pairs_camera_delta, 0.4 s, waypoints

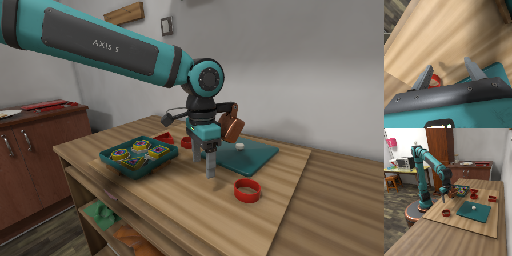R 30 98 498, 4 94 34, -37 -30 88, 76. Base. Camera 340, -5 -94 -34

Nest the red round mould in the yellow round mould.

position x=+108 y=+16 z=-41 rotation rx=+0.2 ry=+0.1 rz=-0.3 | base forward=+0 left=+0 turn_left=+0.0
